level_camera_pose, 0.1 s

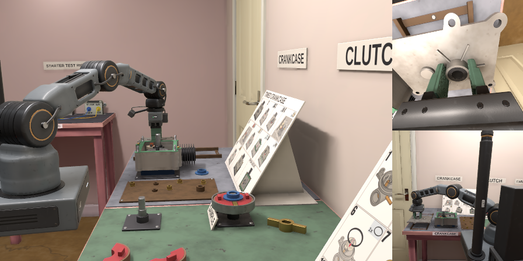R -166 285 1484, 0 100 0, -5 0 100, 36. Base. Camera 354, 0 17 98, 100 2 0
R458571621500600500495500600036 B500500500

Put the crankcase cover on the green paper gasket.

R459561620500600500495500600026
